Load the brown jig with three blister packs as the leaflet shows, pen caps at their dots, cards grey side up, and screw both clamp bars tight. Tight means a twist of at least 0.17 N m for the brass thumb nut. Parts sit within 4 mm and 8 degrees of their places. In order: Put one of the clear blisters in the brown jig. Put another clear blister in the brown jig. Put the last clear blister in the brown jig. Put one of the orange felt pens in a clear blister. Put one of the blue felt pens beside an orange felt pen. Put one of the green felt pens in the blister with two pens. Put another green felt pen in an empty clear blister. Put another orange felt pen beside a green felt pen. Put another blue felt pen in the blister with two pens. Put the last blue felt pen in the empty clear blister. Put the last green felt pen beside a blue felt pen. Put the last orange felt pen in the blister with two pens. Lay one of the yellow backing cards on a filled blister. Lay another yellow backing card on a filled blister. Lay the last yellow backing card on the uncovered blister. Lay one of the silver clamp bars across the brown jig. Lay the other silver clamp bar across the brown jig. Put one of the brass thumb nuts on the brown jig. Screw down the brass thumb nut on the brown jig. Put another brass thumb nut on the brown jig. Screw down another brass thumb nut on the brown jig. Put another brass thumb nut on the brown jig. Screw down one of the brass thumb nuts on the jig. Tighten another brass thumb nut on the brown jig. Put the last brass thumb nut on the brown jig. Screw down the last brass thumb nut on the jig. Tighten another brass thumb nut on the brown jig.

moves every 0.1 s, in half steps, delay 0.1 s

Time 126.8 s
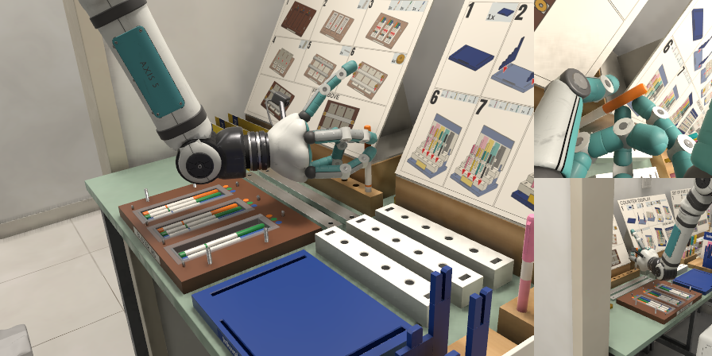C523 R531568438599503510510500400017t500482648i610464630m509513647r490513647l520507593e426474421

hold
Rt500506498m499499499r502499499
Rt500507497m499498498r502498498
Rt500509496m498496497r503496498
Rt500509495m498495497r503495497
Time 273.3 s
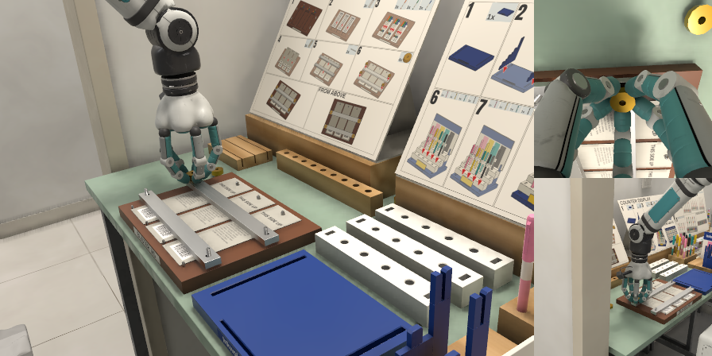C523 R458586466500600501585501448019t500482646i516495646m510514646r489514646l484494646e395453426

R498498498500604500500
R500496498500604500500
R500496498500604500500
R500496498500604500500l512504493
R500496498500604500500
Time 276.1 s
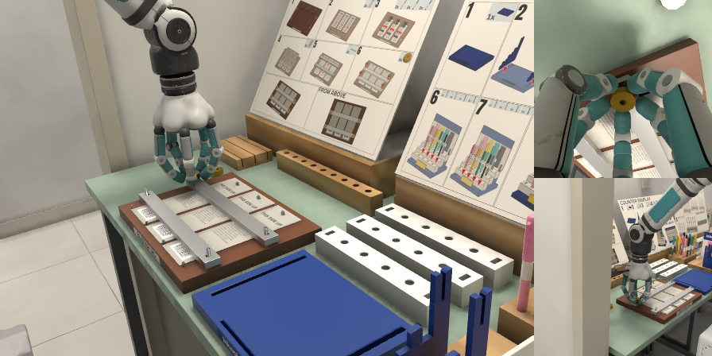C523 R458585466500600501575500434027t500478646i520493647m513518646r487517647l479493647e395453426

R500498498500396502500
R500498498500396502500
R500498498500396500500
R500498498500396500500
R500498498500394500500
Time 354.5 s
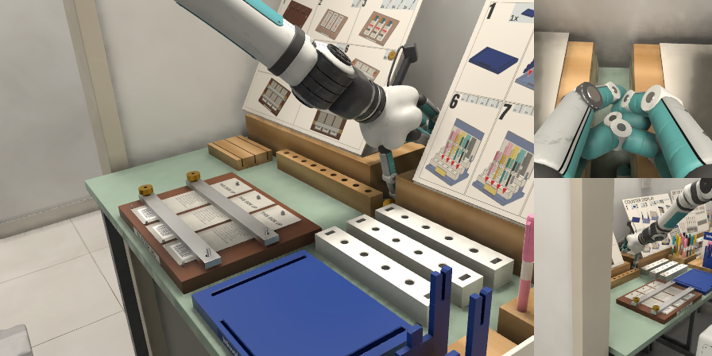C523 R560573447571557540493563423077t500493646i495502634m488482591r435590635l514507616e432478413

R490506492494502511500r496501496
R486506493496500509500r496505495
R486506493498500509500r496510493
R486504493497502507500r496514491
R486504493495502507500r496515490
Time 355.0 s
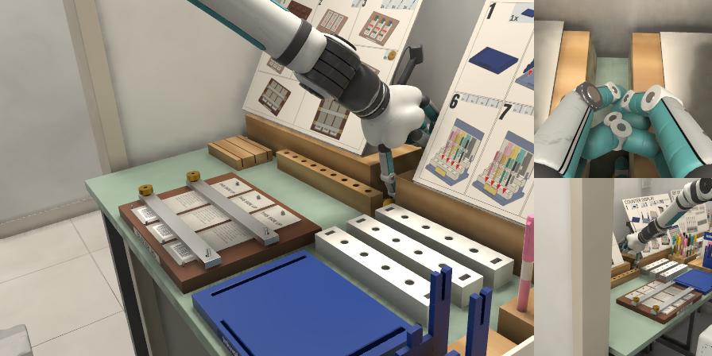C523 R559574446567563538488560421071t500493646i495502634m488482591r439581640l514507616e432478413

R484504491495500507500r496516490
R485506489r495515490
R485506487495500507500r494515490
R485504487r493514490
Rr492514491
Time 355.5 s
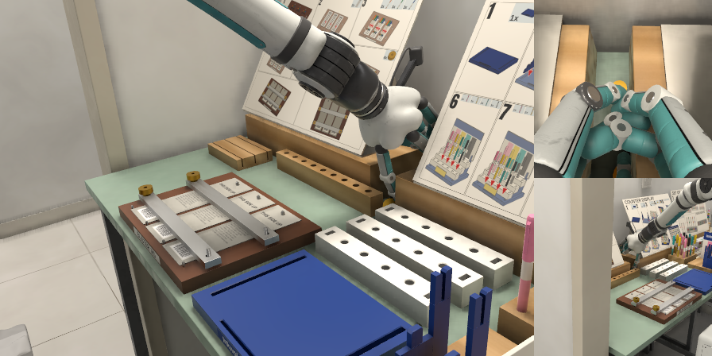C523 R558575446566565537486560421067t500493646i495502634m488482591r445579644l514507616e432478413

Rr491513491
Rr490512491
R491504494r490509492
Rr491508493
R493502497r490509493
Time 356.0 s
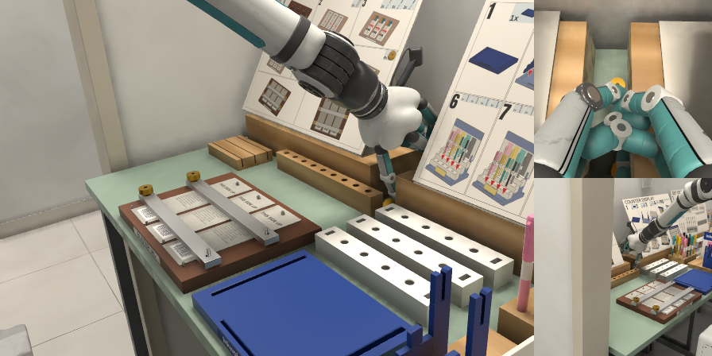C523 R557575445566566537485559420065t500493646i495502634m488482591r445575646l514507616e431478413

R498498502500498498500r490511492
R503494505503498495500r490512492
R506492507505500495500r494510493
R506490507504500491500r497508495
R500488508505498487500r499506496
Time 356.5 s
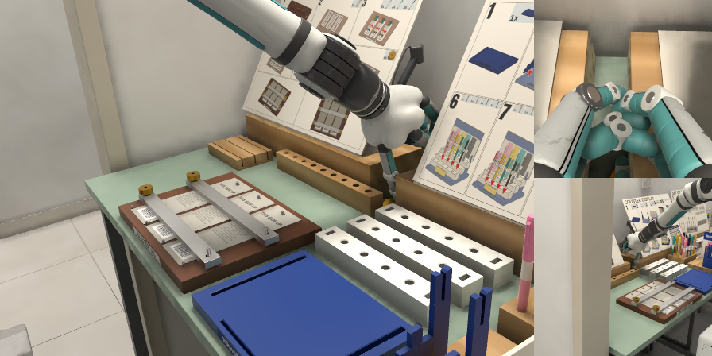C523 R559574446568562539488561422072t500493646i495502634m488482591r438583641l514507616e432478413

R497484505507498482500r498506496
R496482503508500478500r497504496
R496482503509500476500r496504496
R496478501507500484500r496504495
R498474498503500493500r496504495
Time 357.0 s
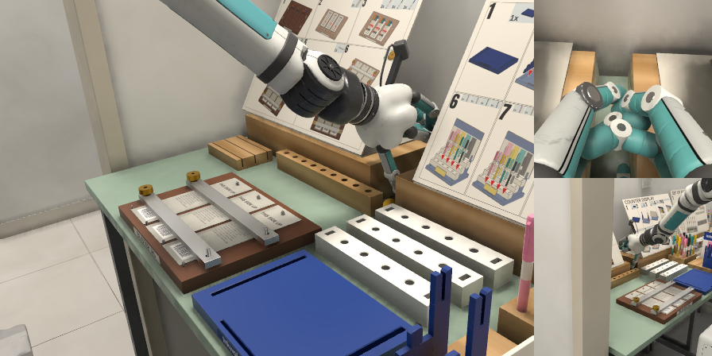C523 R559570447577547543500567426078t500493646i495502634m488482591r435590635l514507616e431477413

R498470500r497504495
R498474500
R500486498496500509500
R502502498493500518500r499501499
R501508496492500522500
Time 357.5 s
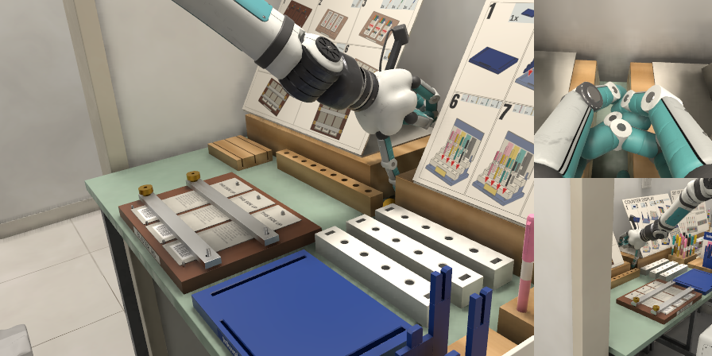C523 R559565447576550542498566425081t500493646i495502634m488482591r432595630l514507616e429474412

R499510494492500522500
R498508492491502518500
R492508491493502514500
R486504491494502509500
R483502489495500507500
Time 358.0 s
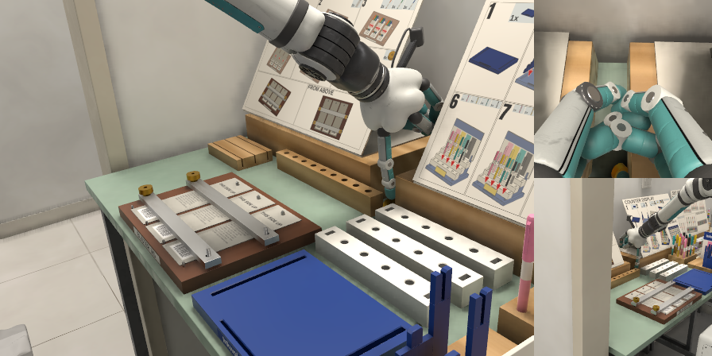C523 R558568445567564538487560421082t500493646i495502634m488482591r431595629l514507616e430475413

R483502489497500505500
R479500488500500500500
R477496488501500496500
R484494491
R493496495500500498500
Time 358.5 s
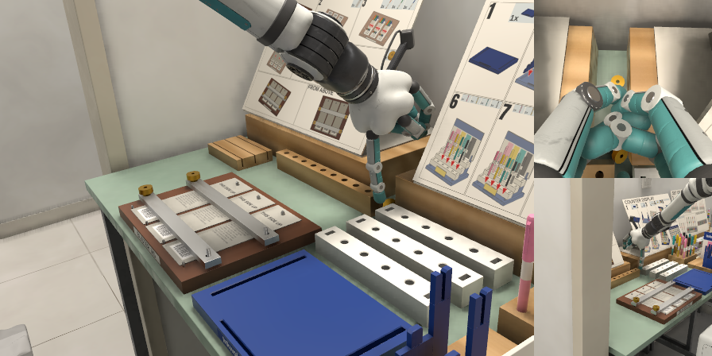C523 R554568443566565537487559420082t500493646i495502634m488482591r431595629l514507616e427472412

hold
R500500500
R500502500
R500508500
R500516502
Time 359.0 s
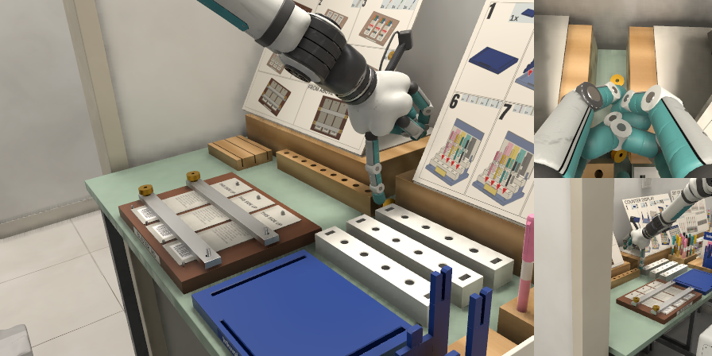C523 R554569443567565537487558420082t500493646i495502634m488482591r431595629l514507616e427472412

R500520502
R502520502
R502520502500500502500
R505518503
R509510506498500502500
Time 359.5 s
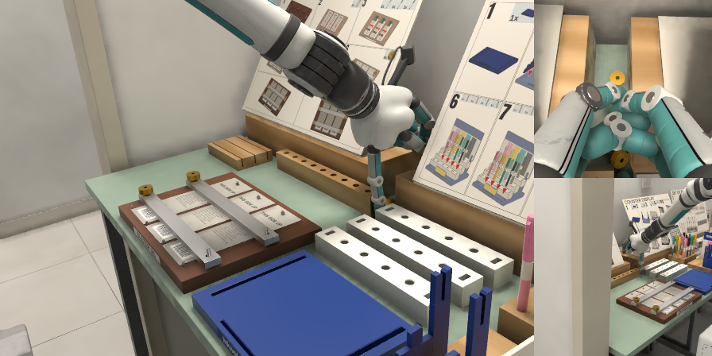C523 R555575443566566537486558420082t500493646i495502634m488482591r431595629l514507616e429475412

R512504508499500504500
R510500508500500502500r501499501
R507498507502500498500
R507496507503500495500r501497502
R507494507503500495500r501497502
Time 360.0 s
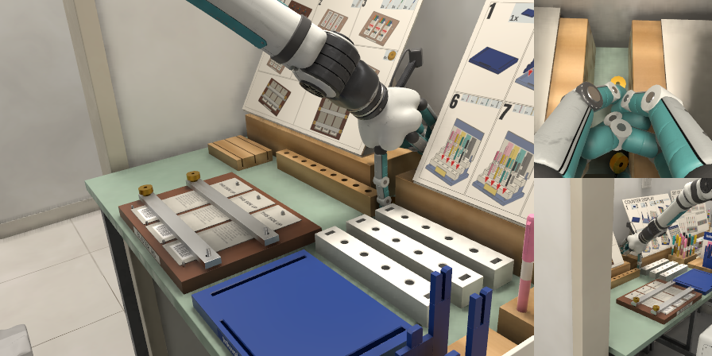C523 R557576445565567537486558420082t500493646i495502634m488482591r431596629l514507616e432478413

R507494507503500493500r501497502
R507494505505500493500
R505492503505500493500r500501500
R503492504505500493500r499502499
R500490502502500498500r499502498
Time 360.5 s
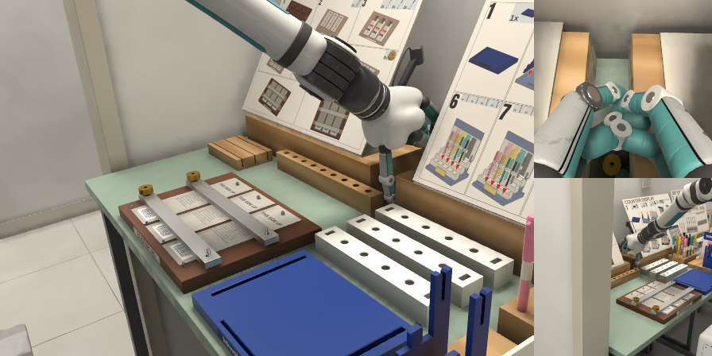C523 R560574447568562539489561422081t500493646i495502634m488482591r432594630l514507616e432479413

R498486498498500502500
R500478498
R500472498
R498470500
R496470503502500498500
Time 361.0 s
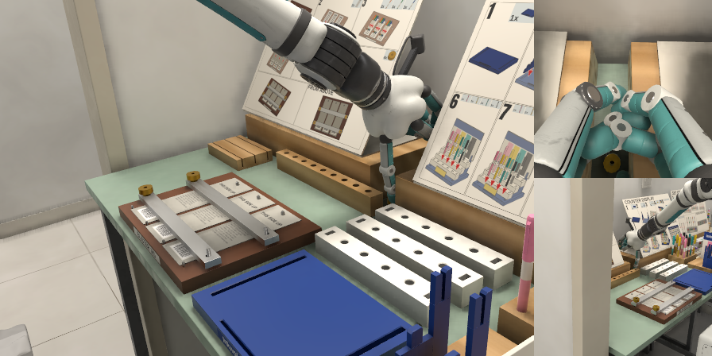C523 R560570447568562538489561421081t500493646i495502634m488482591r431594630l514507616e431477413

R492478510504498491500
R489484517507498484500
R489486515513500483500
R491484508520500488500
R499486504523500493500
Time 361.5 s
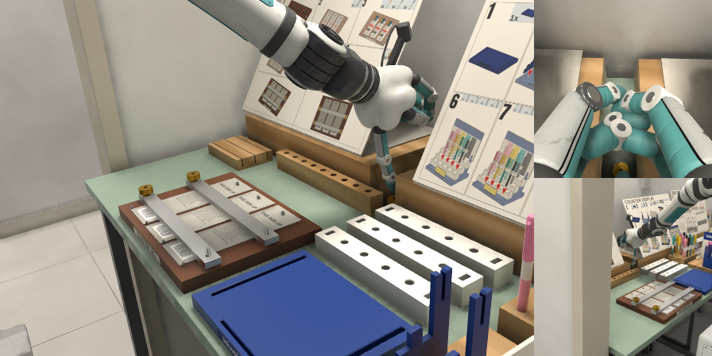C523 R558565450574552543495567426081t500493646i495502634m488482591r431594630l514507616e428474413

R507490507523500501500
R506498507515500503500
hold
R498496500
R498496498500500500500
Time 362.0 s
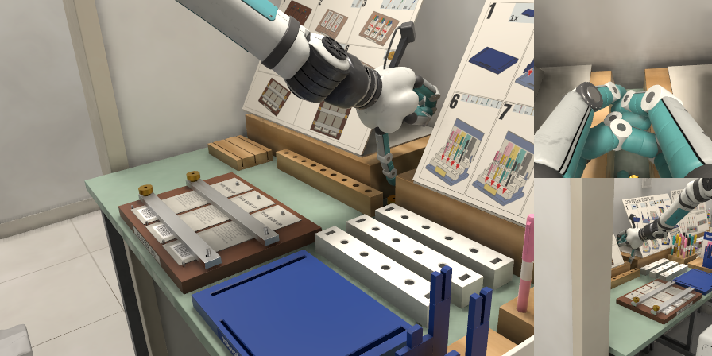C523 R559563451574546549495576436081t500493646i495502634m488482591r431594630l514507616e430476412

hold
hold
R493508497503500505500
R487524495508500511500
R487530495508500509500
R493524495
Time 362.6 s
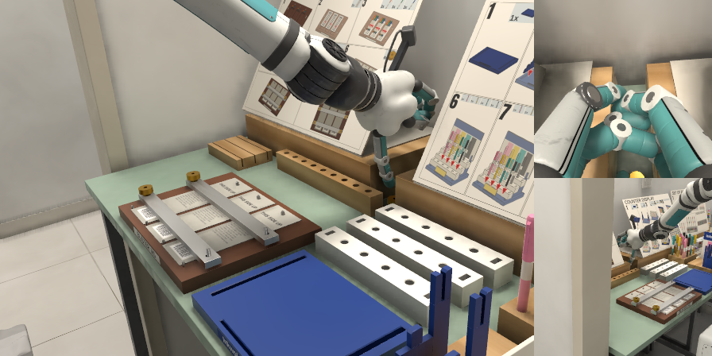C523 R558566451572547551492578438081t500493646i495502634m488482591r431594630l514507616e430476412

R496518499
R498518498
R498512498498500498500
R500504498493500497500
R500498498493500495500
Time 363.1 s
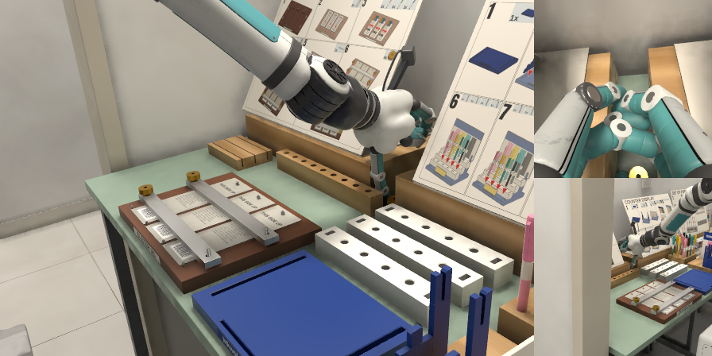C523 R557571451571548551491579439081t500493646i495502634m488482591r431594630l514507616e432479412

R500498498493500495500r500503499
R500498498493500493500r500504498
R500500498493500493500r500505497
R499500496493500495500r502503498
R499500496491498496500r504502500
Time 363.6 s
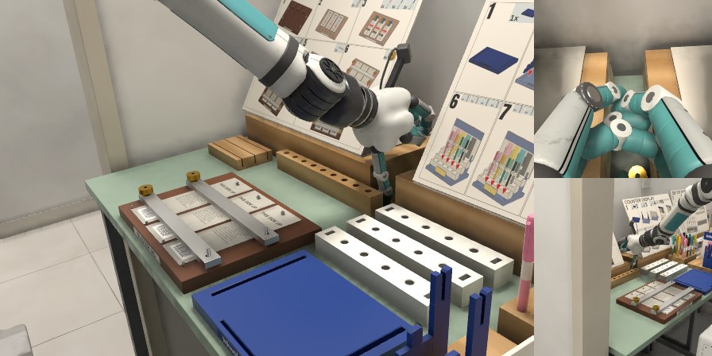C523 R557571450573548548494574433081t500493646i495502634m488482591r431595630l514507616e432478412

R500500498493498493500r503501501
R500500498495500495500r503498502
R500498498r502498502
R502494498r500498501
R502490500r500498501
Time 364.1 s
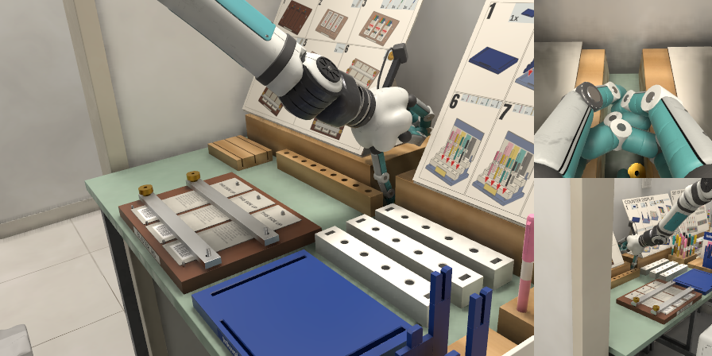C523 R557572450574549545496571429080t500493646i495502634m488482591r433593631l514507616e431477413

R500488498r500499500
R500488498r501501500
R500490498r501503499
R498492500r501505498
R498492500498500498500r502506497
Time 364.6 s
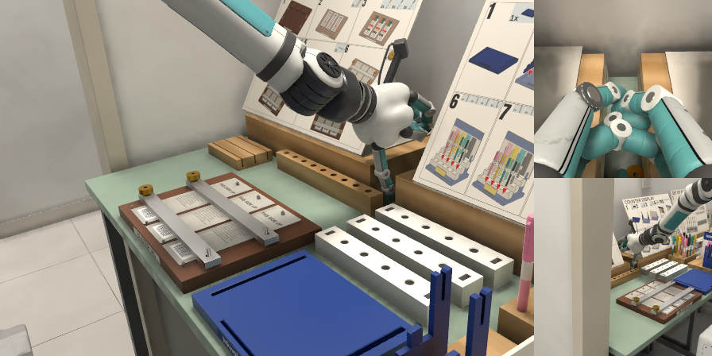C523 R558570450575549545496571430080t500493646i495502634m488482591r431593631l514507616e430477413

R500492498r502506497
R500492498498498498500r503504499
R499494496r504501501
hold
R499500496500500500500r503500501
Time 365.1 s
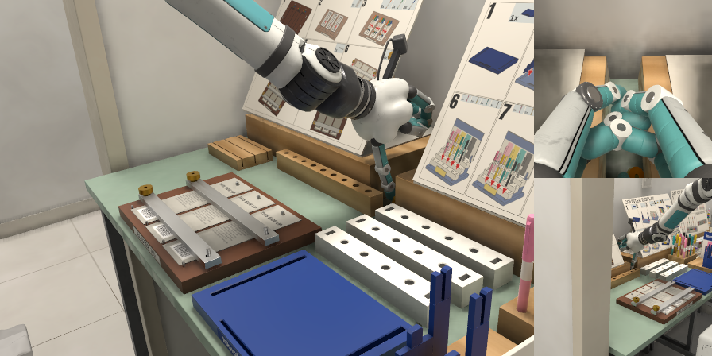C523 R557568450575549545497571429082t500493646i495502634m488482591r431596629l514507616e430476413

R499502496502500500500r503499501
R500502498r502498501
R498504498500498500500
R498504500r499499501
R500504498r496503497
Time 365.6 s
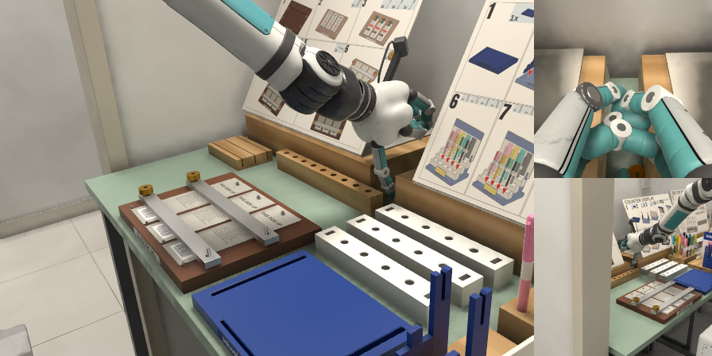C523 R557569450575548546496572430079t500493646i495502634m488482591r434592632l514507616e430476413

R500502498r496503497
R498502498498500498500r496505496
hold
R498496500498500498500r501503499
R500492498r505500502
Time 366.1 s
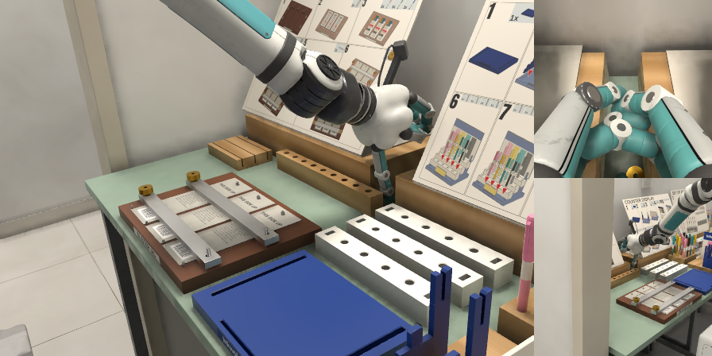C523 R557570450575549545496571430083t500493646i495502634m488482591r428596627l514507616e431477413

R500492498498498498500r505501502
R500492498r504503500
R500494498497500496500r506502501
R499494496495500497500r505503500
R499494496r504504499
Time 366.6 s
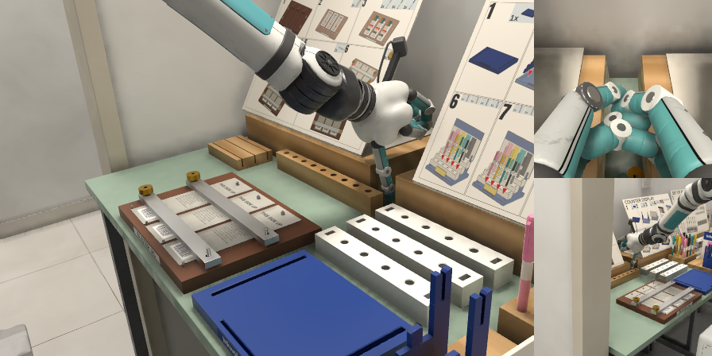C523 R557569450575548545497571429083t500493646i495502634m488482591r430597628l514507616e430476413

R501494496495498497500r504502500
R501498494493498495500
R501498494493498495500r503502500
R503498493493498495500r504501501
Rr505501502
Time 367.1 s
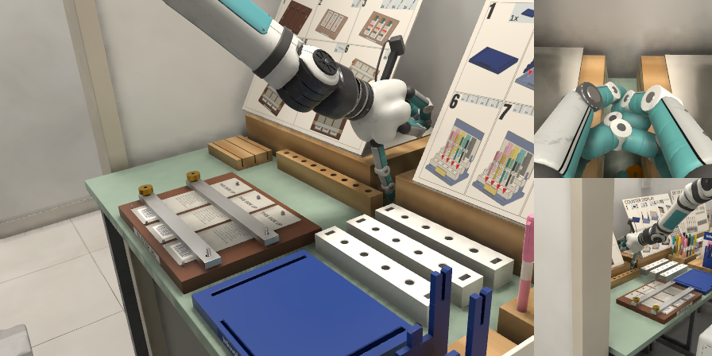C523 R557569450576549543498569427082t500493646i495502634m488482591r430595629l514507616e430476414

Rr506502501
R501496494r508503501
Rr509504501
Rr510503502
hold
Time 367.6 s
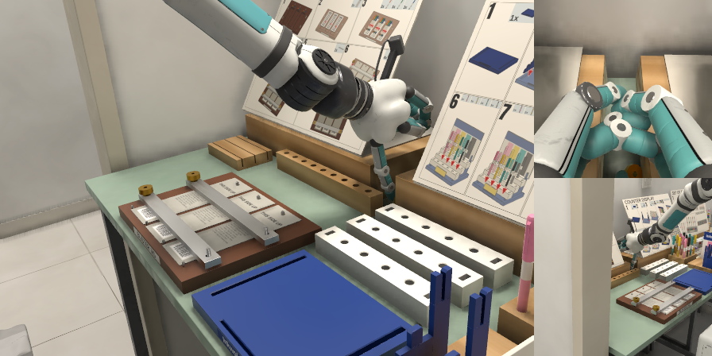C523 R557569450576549543497568427081t500493646i495502634m488482591r430594630l514507616e430476414

Rr510503502
hold
Rr509503501
R504496491497496496500r508504501
R502496491499496496500r507504501
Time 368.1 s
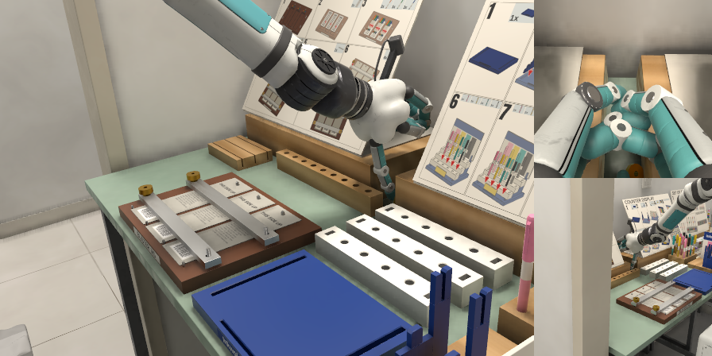C523 R557569450576549543497568427081t500493646i495502634m488482591r432594630l514507616e430476414

R503496493500496498500r505505499
R503496493500496500500
R503494493502498502500r504503500
R504492497506498499500r502501500
R506488501507498496500r500499501
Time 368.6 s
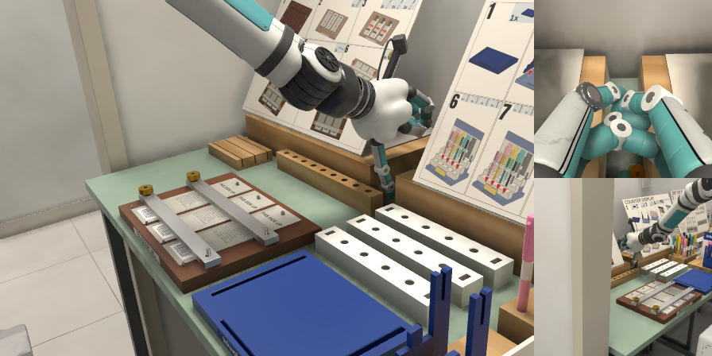C523 R557568450575549545495571430081t500493646i495502634m488482591r434596630l514507616e430476413

R507488503r498496501
Rr497498500
Rr497500499
hold
hold
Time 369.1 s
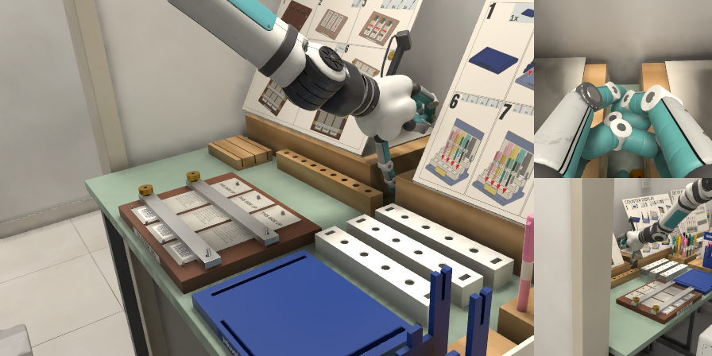C523 R559566451575546547497573432082t500493646i495502634m488482591r431595630l514507616e430476413

hold
R496506499
R496512499502500500500
R496514499
R496512499502500502500
R498506498500500500500
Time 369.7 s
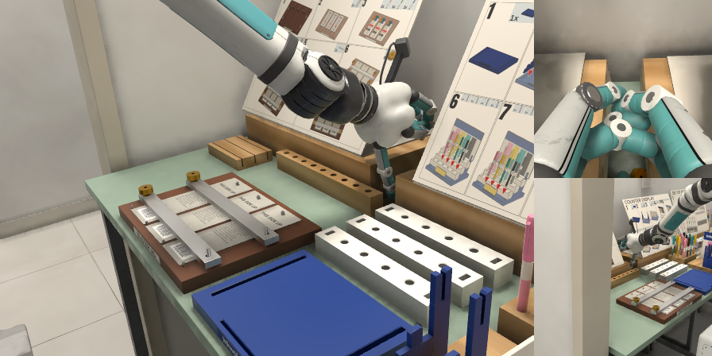C523 R558569451575546547497574433082t500493646i495502634m488482591r431595630l514507616e431477413

R500500498497500496500
R498498500495500497500
R498498500495500497500
R500494498
R500494498498500498500r501500500
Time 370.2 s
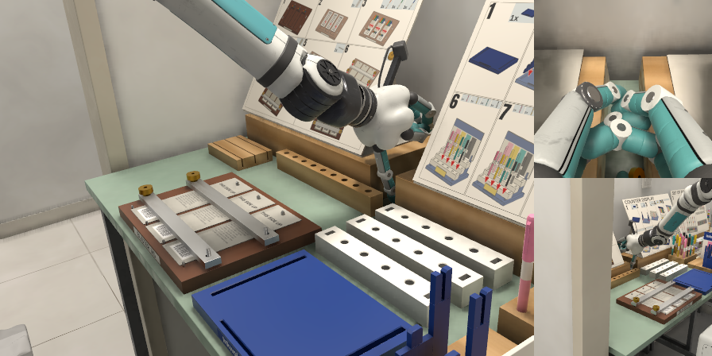C523 R558570451576546546498572431082t500493646i495502634m488482591r430595630l514507616e431478413

R500492498
R498492500498500498500r502500501
Rr503499502
R498494498498500498500
R500494498498500498500r500499500
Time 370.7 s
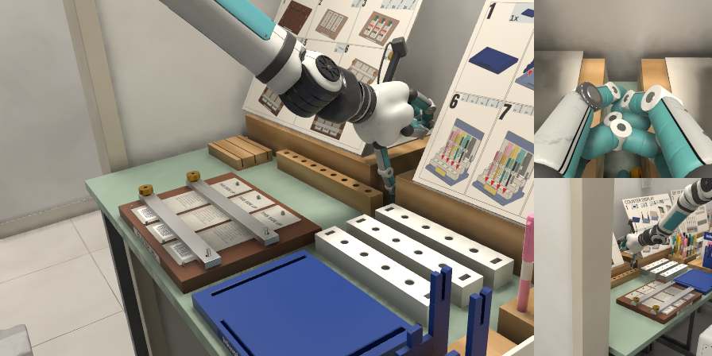C523 R558569450576546545499571430081t500493646i495502634m488482591r433594631l514507616e431477413

R500494498497500496500r498501499
Rr498501498
R498498498498500498500
R498498498496500499500
hold
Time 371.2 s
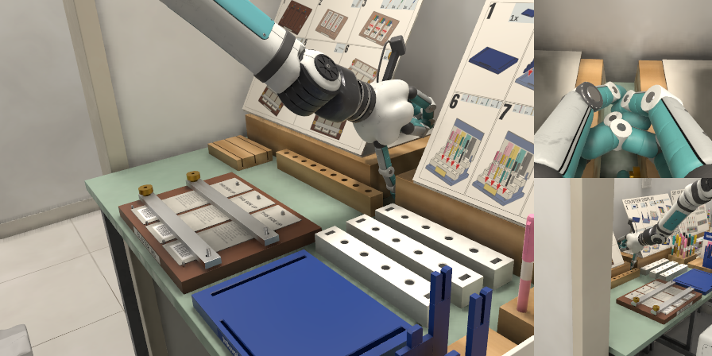C523 R558568450577546544500569428081t500493646i495502634m488482591r432594630l514507616e430477413

R500498500498500498500
R500498498497500496500
hold
R498496498r499502499
Rr500503499
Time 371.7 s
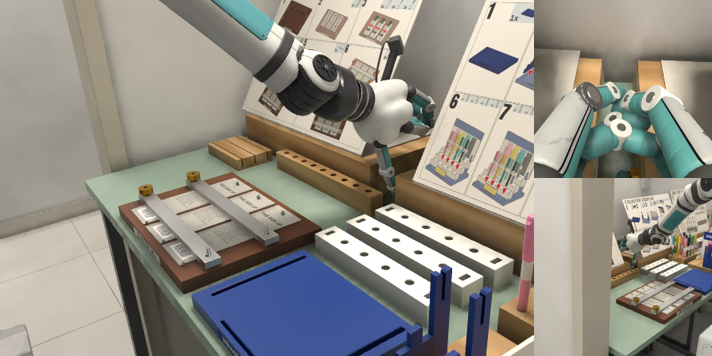C523 R559568450578546543501568426081t500493646i495502634m488482591r431594630l514507616e430476414

Rr500503499
Rr502501500
Rr501502499
R498498498500500502500r501503498
R498498500502498502500r502501500
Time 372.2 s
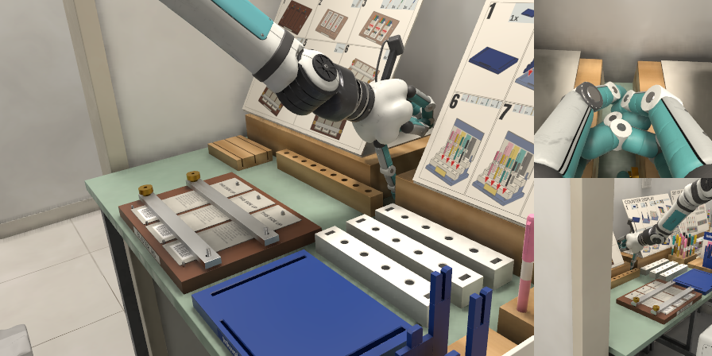C523 R558568450578546543501568426082t500493646i495502634m488482591r431596629l514507616e430476414

R500498500502498502500r501500500
R500498498502500502500r500499500
R498496498502500502500r499497501
R496496501504500501500r500496502
R498498502504500501500r500499501
